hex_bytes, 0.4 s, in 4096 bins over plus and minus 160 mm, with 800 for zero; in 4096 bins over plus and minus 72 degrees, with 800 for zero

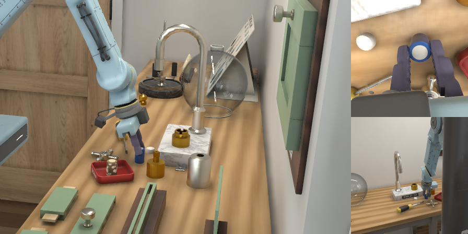R -60 534 1352, 34 94 -4, -13 0 -99, 23. Base. Camera 1415, 2 32 95, 100 -6 0

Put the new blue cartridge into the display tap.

9527B161E7FC7FF80ECFC800800800
